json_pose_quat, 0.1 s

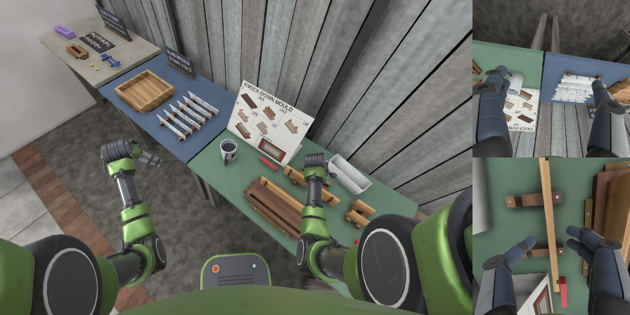R 482 -413 935, -13 -12 -98, -72 70 0, 47, tips 0 -33 145, 12 31 146, -12 31 146. L 596 361 1067, 32 -27 -91, 64 76 0, 126, tips 0 75 145, 12 -74 147, -12 -74 147. Base. Camera 101 -4 1824, 51 -3 -86, -7 -100 0
{"right": {"position": [0.482, -0.413, 0.935], "rotation": [0.083, 0.387, -0.918, 0.033], "gripper": 0.047, "thumb": [0.000, -0.033, 0.145], "index": [0.012, 0.031, 0.146], "middle": [-0.012, 0.031, 0.146]}, "left": {"position": [0.596, 0.361, 1.067], "rotation": [0.204, 0.335, 0.917, -0.074], "gripper": 0.126, "thumb": [0.000, 0.075, 0.145], "index": [0.012, -0.074, 0.147], "middle": [-0.012, -0.074, 0.147]}, "base": [0.000, 0.000, 0.000]}

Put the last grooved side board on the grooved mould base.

{"right": {"position": [0.482, -0.412, 0.931], "gripper": 0.046, "thumb": [0.000, -0.030, 0.145], "index": [0.012, 0.029, 0.146], "middle": [-0.012, 0.029, 0.146]}, "left": {"position": [0.597, 0.361, 1.067]}}
